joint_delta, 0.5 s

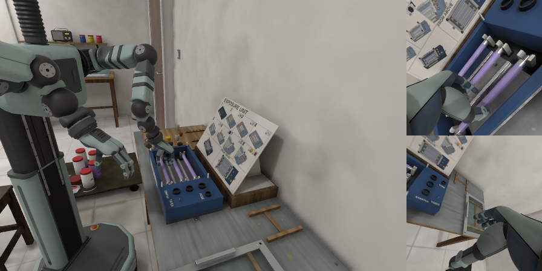R joints 139 56 37 134 51 24 -23, 443 -251 1058, 0 0 -100, 100 1 0, 81, tips 13 -8 104, 18 87 105, 3 87 105, -11 87 102. L joints 103 -4 37 100 52 15 41, 456 83 871, -16 -9 -98, -85 -49 19, 19, tips 13 -17 104, 12 -62 105, 6 -37 60, -8 -35 52. Torso joints 837. Base. Camera 741 -670 1376, -14 90 -42, 98 17 4

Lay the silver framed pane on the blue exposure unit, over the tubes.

R499499500498499499499500t500500500i500500500m500501500r500500500 L605527544577531443514499t500500500i500500500m499500502r500501502 B500500500
